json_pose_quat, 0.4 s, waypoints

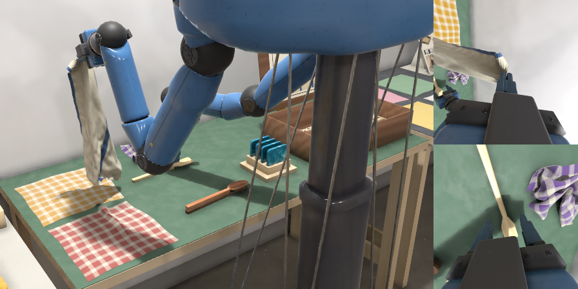R 642 -7 861, 14 -1 -99, 99 -5 14, 60. L 602 285 1270, 90 0 -43, 43 0 90, 2. Base. Camera -818 840 1678, 74 -53 -42, -59 -81 -1
{"right": {"position": [0.642, -0.007, 0.861], "rotation": [0.049, 0.723, 0.688, 0.048], "gripper": 0.060}, "left": {"position": [0.602, 0.285, 1.270], "rotation": [0.376, 0.598, 0.599, 0.378], "gripper": 0.002}, "base": [0.000, 0.000, 0.000]}

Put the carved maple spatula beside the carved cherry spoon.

{"right": {"position": [0.630, 0.033, 0.860], "gripper": 0.046}, "left": {"position": [0.602, 0.285, 1.271], "rotation": [0.376, 0.597, 0.599, 0.378], "gripper": 0.003}}
